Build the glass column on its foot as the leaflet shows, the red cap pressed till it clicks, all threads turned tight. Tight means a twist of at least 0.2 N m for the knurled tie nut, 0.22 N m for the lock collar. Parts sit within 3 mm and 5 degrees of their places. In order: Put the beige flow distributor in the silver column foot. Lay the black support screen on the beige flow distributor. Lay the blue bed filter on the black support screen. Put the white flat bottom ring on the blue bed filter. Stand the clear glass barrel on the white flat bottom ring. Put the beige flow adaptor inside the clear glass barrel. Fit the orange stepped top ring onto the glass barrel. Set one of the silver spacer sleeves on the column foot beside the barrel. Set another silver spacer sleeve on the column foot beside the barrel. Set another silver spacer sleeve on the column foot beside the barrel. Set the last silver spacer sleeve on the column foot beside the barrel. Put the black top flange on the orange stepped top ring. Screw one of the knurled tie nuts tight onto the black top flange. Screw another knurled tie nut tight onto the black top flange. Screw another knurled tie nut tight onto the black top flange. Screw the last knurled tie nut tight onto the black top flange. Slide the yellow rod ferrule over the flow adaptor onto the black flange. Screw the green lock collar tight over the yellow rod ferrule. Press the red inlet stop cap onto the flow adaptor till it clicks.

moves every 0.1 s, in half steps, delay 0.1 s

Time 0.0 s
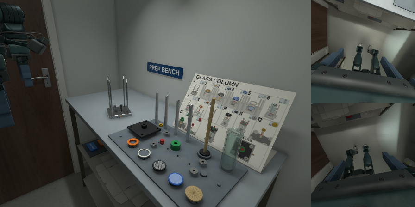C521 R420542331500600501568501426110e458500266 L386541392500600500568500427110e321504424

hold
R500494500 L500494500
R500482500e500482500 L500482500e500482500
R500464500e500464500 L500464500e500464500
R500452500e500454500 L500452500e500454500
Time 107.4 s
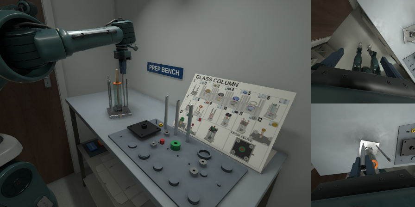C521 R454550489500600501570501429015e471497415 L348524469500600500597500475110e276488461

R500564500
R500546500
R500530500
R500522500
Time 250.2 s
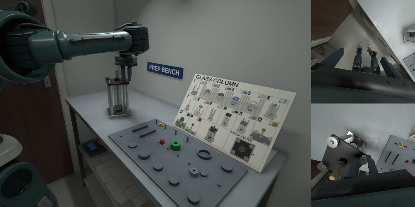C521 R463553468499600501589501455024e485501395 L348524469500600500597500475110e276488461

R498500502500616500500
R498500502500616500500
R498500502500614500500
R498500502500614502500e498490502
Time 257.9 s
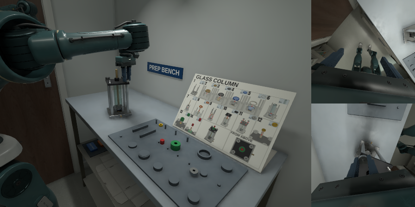C521 R463553468500600501439501421024e485499395 L348524469500600500597500475110e276488461

R498500504500614500500
R498498504500614500500
R498498504500614500500
R498498504500614500500
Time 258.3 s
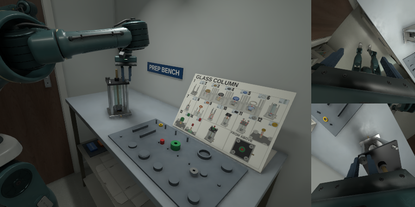C521 R463553468500600501400500491024e484498395 L348524469500600500597500475110e276488461

R500498504500614500500
R500498504500614500500e498490500
R500498504500616500500
R500498504500614500500
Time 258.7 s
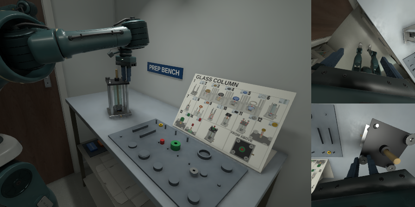C521 R462553468500600501426499567024e484497395 L348524469500600500597500475110e276488461

R500498504500614500500
R500498504500614500500e498490500
R500498502500594500500
R500498502500564500500
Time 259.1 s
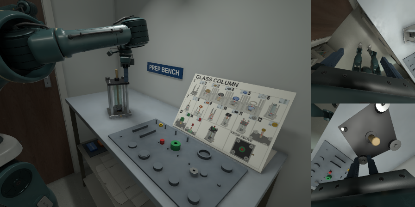C521 R462553468500600501498499600024e484496395 L348524469500600500597500475110e276488461

R500498502500542500500
R500498502500536500500
R500498502500526500500
R502498502500514500500
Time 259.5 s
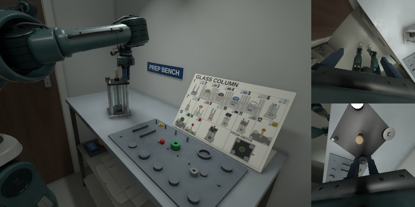C521 R462553468500600501528499596024e484495395 L348524469500600500597500475110e276488461

hold
hold
R500498502500502500516
hold
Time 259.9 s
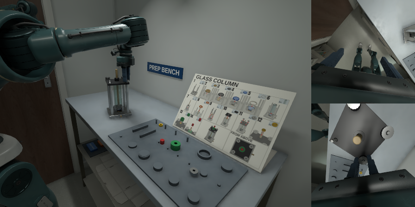C521 R462553468499600501531499595024e484495395 L348524469500600500597500475110e276488461

R500500500
hold
R500498498
R500488498
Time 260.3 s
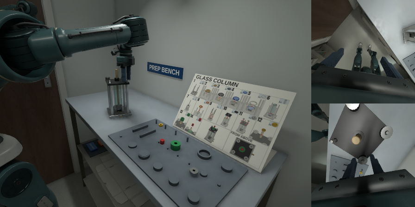C521 R462553469499600501532499595040e484495395 L348524469500600500597500475110e276488461

R502474498
R506458494
R513456480500498500503
R530484451500492500500
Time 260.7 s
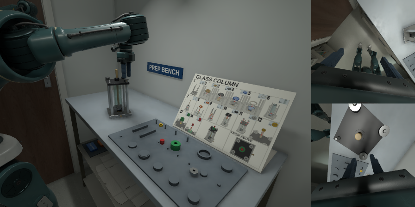C521 R463546468499600501532499595042e484493394 L348524469500600500597500475110e276488461

R548520424500488500500
R557538412500488500500
R557540410500488500500
R555540410500486500500
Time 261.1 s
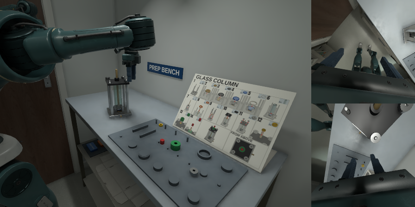C521 R473550452500600502524499597043e490497380 L348524469500600500597500475110e276488461

R555538410500486500500
R557540410498486500500
R557538412498488500500
R557540410500488500500
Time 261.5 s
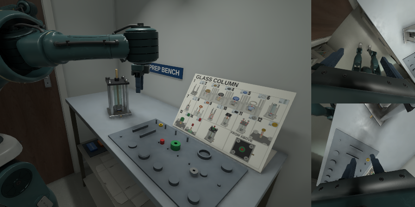C521 R486558433500600501514499599043e492505359 L348524469500600499597500475110e276488461

R555538410500486500500
R557538410500486498500e477534417
R557538412498488498500e473538421
R555540412498488500500
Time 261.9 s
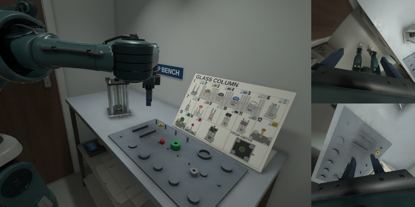C521 R498567414500600501504498600043e489512340 L348524469500600499597500475110e276488461

R555540412500486500500
R557540410500486500500
R557538410500488500500
R557538410500488498500e468518453
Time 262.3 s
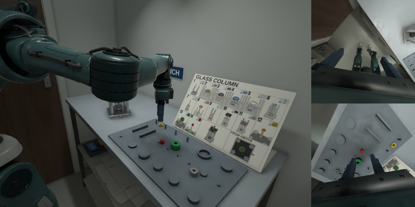C521 R510575395500600501495499600043e482518326 L348524469500600500597500475110e276488461

R557538410500486498500e471520461
R555538410498486500500
R555540412500486500500
R557540412500486498500
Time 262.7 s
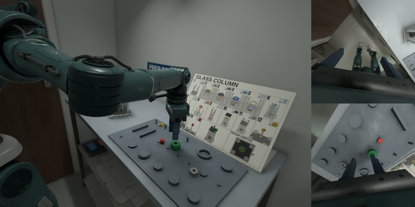C521 R522583376500600501485499599043e476521317 L348524469500600500597500475110e276488461

R555538412500488498500e485508484
R549532422500488500500e492510492
R540528437500490500500e498506498
R529520455498492498500e502504502
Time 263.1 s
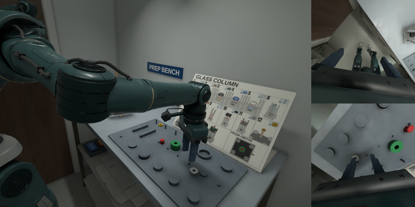C521 R533591359500600501477499597043e473523313 L348524469500600500597500475110e276488461

R517512471
R508504488
R502500496500500500500
hold
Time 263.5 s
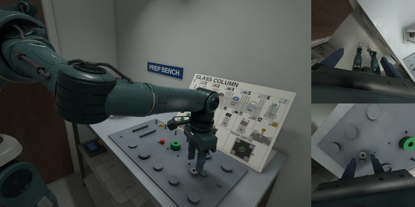C521 R537593353501600500474500597043e473523313 L348524469500600500597500475110e276488461

R500500502
R500502502
R500510502
R500520500
R500530500
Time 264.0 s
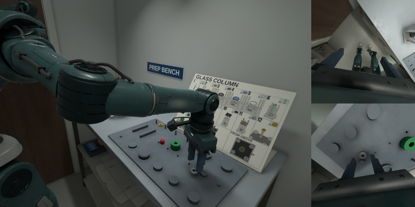C521 R537594353501600500474500597043e473523314 L348524469500600500597500475110e276488461

R500536500
R500532500
R500524500
R500512500
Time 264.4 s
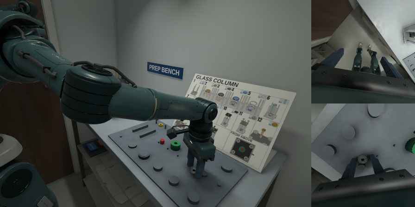C521 R537601353501600500474500597043e474524315 L348524469500600500597500475110e276488461

hold
hold
R500500500500500500460
R500500500500500500460
R500500500500500500460
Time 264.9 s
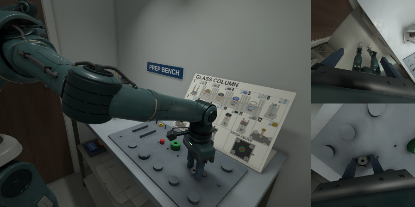C521 R537602353501600500474500597037e475524315 L348524469500600500597500475110e276488461

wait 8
R500502500
hold
hold
R500490500e496504496
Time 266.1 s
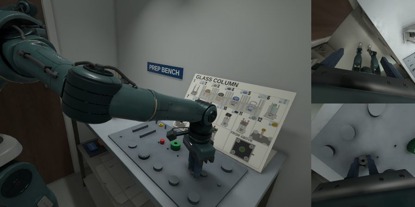C521 R537602353501600500474500597024e475524315 L348524469500600500597500475110e276488461

R498476502e496502494
R492454508500496500500e492494488
R483440519500490500500e492488486
R467446535500480500500
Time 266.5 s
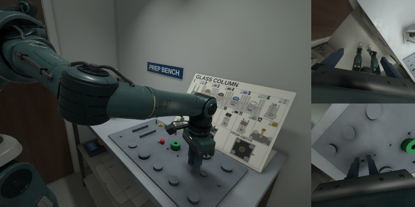C521 R536595355501600500472500596024e474524314 L348524469500600500597500475110e276488461

R456460551500468500500
R448468560500462500500
R446470562500460502500e502498502
R446472562500462502500
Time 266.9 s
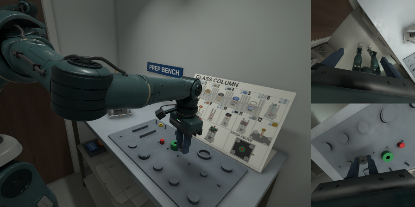C521 R526587365501600500451500587024e472521312 L348524469500600500597500475110e276488461

R446472562500462500500
R446472562500462500500
R446472562500462502500e515498518
R446472562500460502500
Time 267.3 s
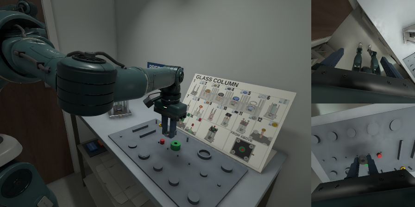C521 R514581379501600500429501570024e474520313 L348524469500600500597500475110e276488461

R446472562500460500500
R446472562500462500500
R446472562502462500500
R446472562502462502500
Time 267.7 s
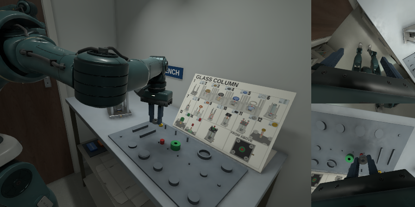C521 R503575392501600500411501546024e478518319 L348524469500600500597500475110e276488461

R446472562500462502500e527492543
R448472562500462500500e528492547
R446472562500462500500e528488553
R446472562500462500500
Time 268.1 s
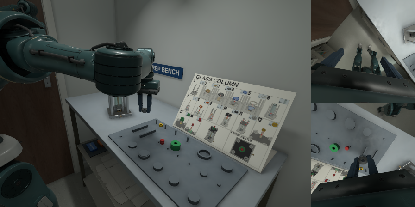C521 R491569405501600501402501520024e484516327 L348524469500600500597500475110e276489461

R446472562500460500500
R446470562500460500500
R446472562500462502500
R446472562500462502500
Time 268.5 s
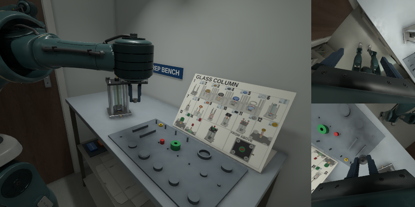C521 R479563418501600501400501491024e489512341 L348524469500600500597500475110e276488461

R446472562500462500500
R446472562502462500500
R446472562502462500500
R446470562500460500500e499466580
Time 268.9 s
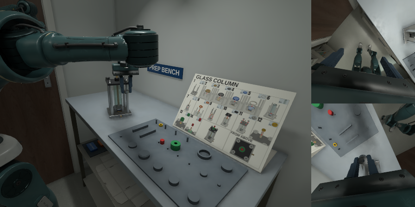C521 R468557431500600501407501464024e492506357 L348524469500600500597500475110e276488461

R448472562500462500500
R448472562500462500500
R446472562500462502500
R446472562500462502500
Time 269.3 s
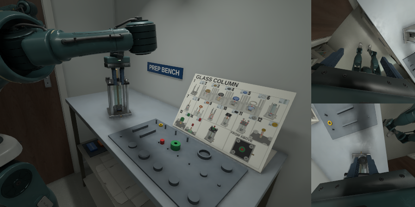C521 R456551444500600500421501439024e491500374 L348524469500600500597500475110e276488461

R446474560500462500500
R452482556502464500500
R458492547502470500500
R471502535502480500500
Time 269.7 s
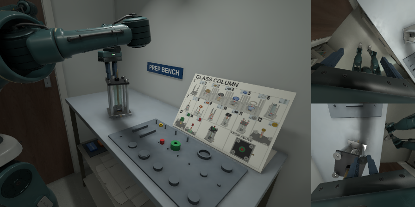C521 R445546456500600501440500420024e486495390 L348524469500600500597500475110e276488461

R483506521500488500500
R492504508
hold
hold
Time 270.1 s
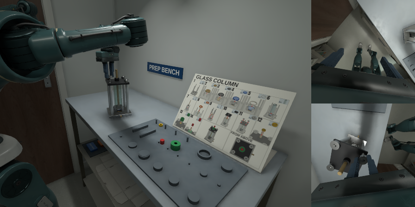C521 R441547460500600501447501415024e483495396 L348524469500600500597500475110e276488461

hold
R500504500e500494498
R500510500
R500512500
R500512500
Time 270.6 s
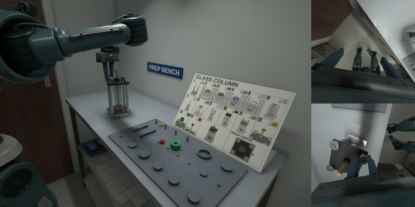C521 R441548460500600501446501416024e483494396 L348524469500600500597500475110e276488461

R500510500
R500510500
R500510500
R500510500
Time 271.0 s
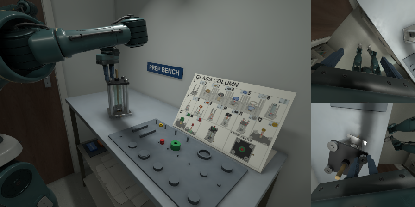C521 R441551460500600501446501416024e483495396 L348524469500600500597500475110e276488461

R500510500
R500510500
R500506500
hold
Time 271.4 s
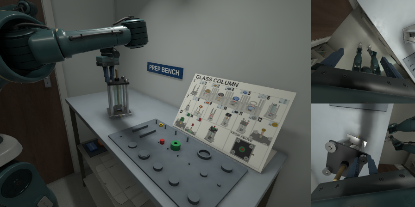C521 R441553460500600501446501416024e483496397 L348524469500600500597500475110e276488461

hold
R500502502
R500504502500506500500
R500504502500544500500
R500504502500586500500
R500504500500606500500e500494498
